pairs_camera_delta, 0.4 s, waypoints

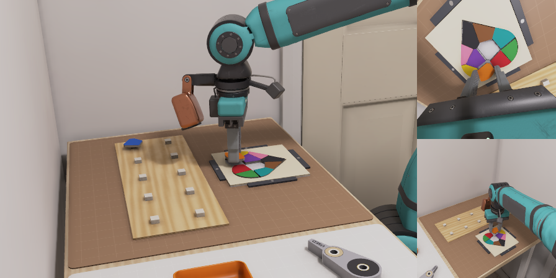R 52 25 1114, 4 93 36, -14 37 -92, 36. Camera 457, -5 -93 -36

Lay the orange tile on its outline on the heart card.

position x=+0 y=+4 z=+2 rotation rx=+0.0 ry=+0.4 rz=+0.1 grip=-3
